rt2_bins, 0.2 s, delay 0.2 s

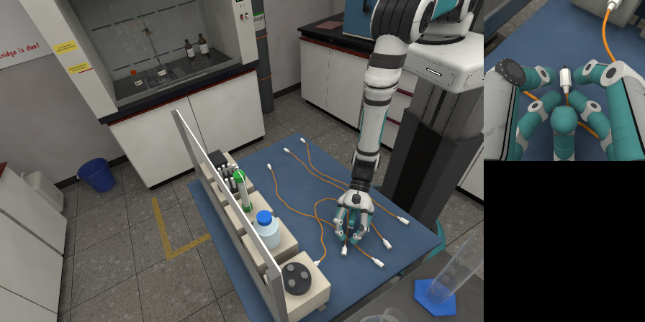R 512 355 35, 51 61 -60, 14 -75 -64, 25, tips 0 -28 146, 27 -9 147, 7 9 146, 12 -17 93, -11 -4 147. Base. Camera 799 718 775, -4 -75 -66, -96 20 -18

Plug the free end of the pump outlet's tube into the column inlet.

0 130 130 122 128 128 129 214 128 128 128 128 128 128 128 128 128 128 128 128 128 128 128 128 128 128
